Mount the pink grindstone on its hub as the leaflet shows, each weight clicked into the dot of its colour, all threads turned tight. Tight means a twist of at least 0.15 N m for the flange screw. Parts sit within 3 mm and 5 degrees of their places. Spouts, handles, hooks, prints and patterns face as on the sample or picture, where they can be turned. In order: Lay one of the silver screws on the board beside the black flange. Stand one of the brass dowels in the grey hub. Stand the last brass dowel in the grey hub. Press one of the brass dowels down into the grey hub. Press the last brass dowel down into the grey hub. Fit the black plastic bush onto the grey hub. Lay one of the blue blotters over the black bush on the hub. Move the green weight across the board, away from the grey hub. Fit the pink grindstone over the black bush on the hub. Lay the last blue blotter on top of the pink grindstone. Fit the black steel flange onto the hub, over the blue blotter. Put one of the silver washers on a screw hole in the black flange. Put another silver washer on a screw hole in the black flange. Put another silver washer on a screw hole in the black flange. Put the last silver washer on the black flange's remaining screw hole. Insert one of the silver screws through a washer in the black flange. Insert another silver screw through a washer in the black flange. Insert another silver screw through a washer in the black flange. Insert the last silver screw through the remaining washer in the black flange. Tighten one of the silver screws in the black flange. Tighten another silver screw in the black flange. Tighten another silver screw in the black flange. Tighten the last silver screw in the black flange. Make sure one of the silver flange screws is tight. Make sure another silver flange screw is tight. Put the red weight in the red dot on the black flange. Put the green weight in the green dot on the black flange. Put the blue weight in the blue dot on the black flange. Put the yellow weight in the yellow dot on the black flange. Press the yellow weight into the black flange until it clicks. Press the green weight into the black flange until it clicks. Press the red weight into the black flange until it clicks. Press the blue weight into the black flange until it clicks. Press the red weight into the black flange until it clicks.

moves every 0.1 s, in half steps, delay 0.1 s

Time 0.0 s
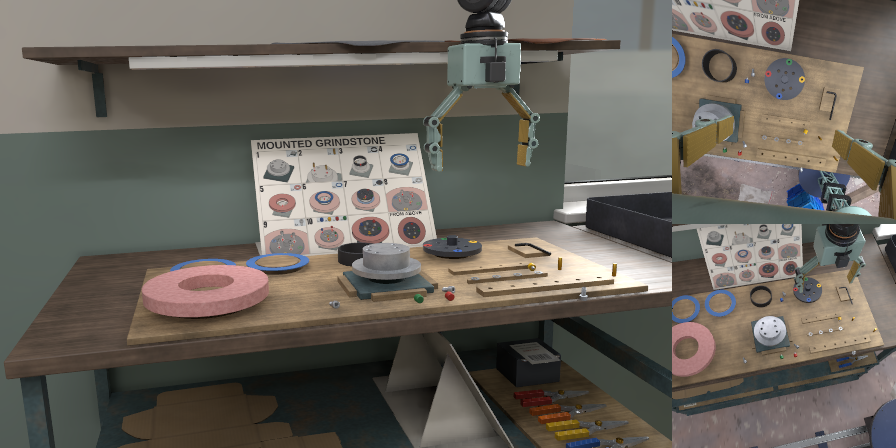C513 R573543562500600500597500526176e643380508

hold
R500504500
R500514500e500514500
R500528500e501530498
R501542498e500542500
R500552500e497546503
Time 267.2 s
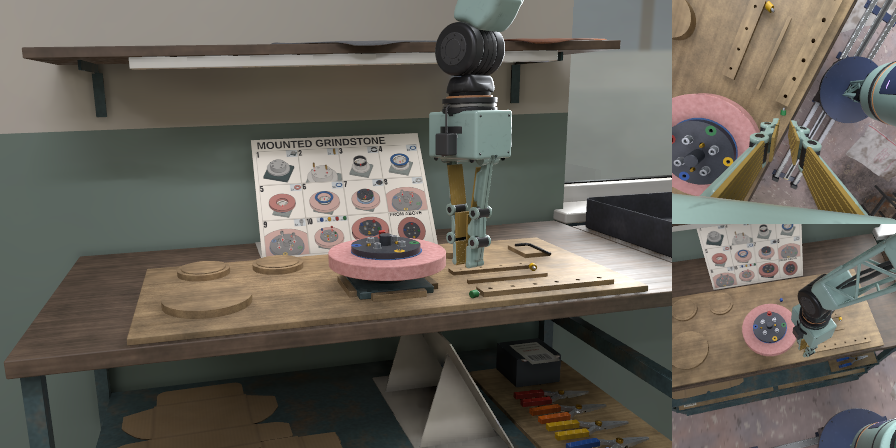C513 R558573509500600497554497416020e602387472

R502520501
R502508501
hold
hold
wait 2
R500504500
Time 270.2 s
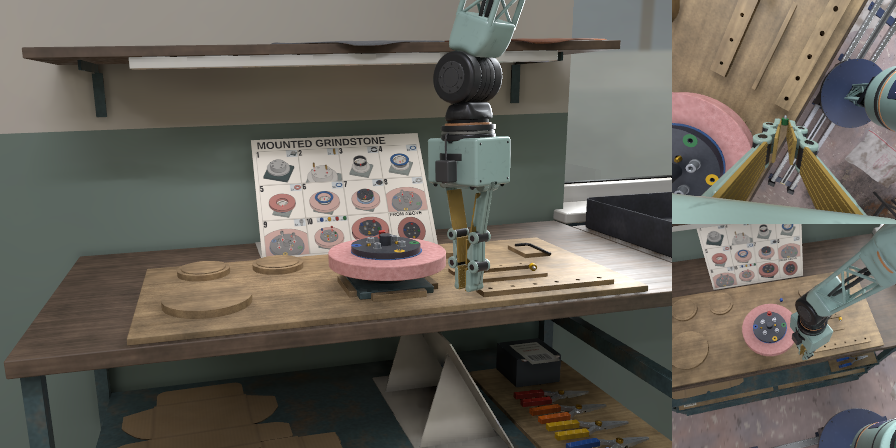C513 R558581509502600492557492418013e595392479

R484420496446492511500
R483436506440494521500
R479458515439498530500
R478476524440500537500
R477488532446504543500
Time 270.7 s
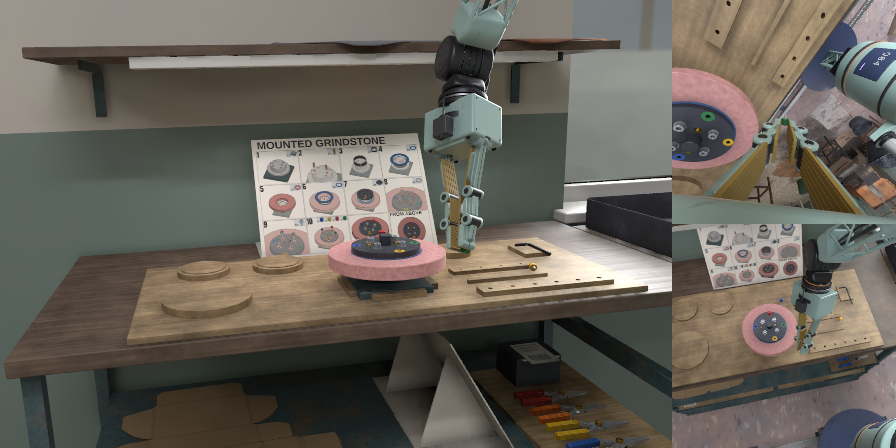C513 R554564510489585448565466432013e602396493

R476496538451508547500
R477498542456512551500
R477500547463514554500
R478500550467518556500
R477500553469520557500
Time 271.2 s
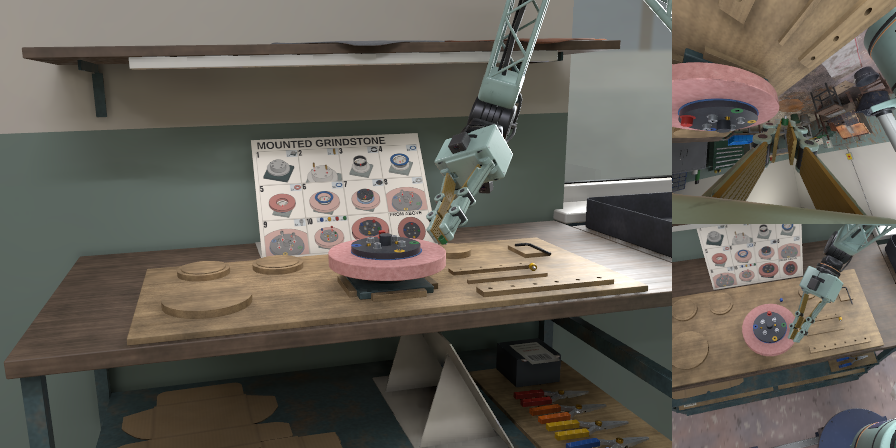C513 R548563521456547424575473440013e607418528

R475502559475522559500
R474504565480524561500
R477510558484524552500
R485514544490520537500
R490512524495512519500
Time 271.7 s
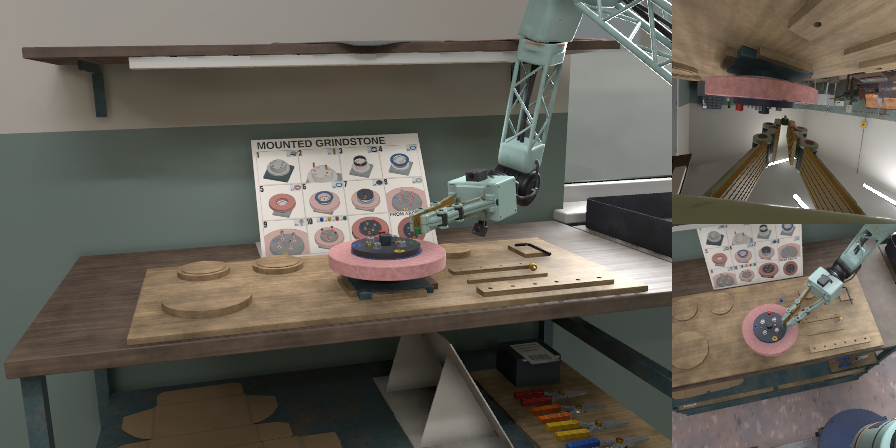C513 R542563535432508427573495432013e612446555

R496510509499506508500
hold
hold
hold
hold
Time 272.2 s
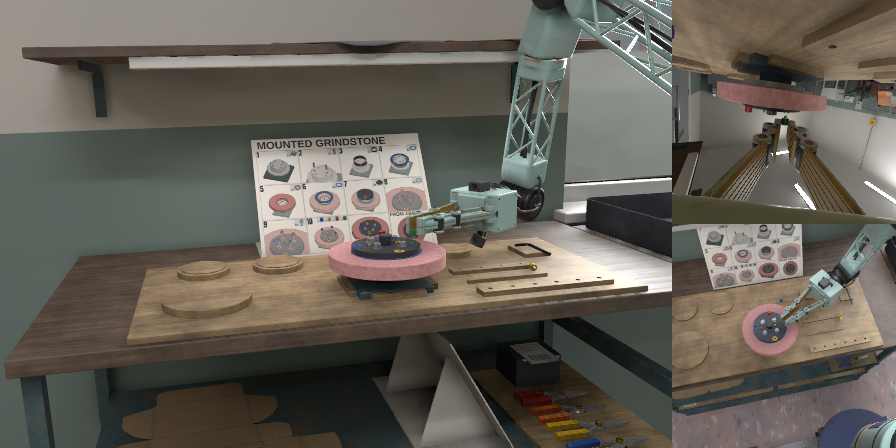C513 R541565538428500431569500428013e613454559

hold
R500504500
R500506500
R500512500
R500516500
R500514500
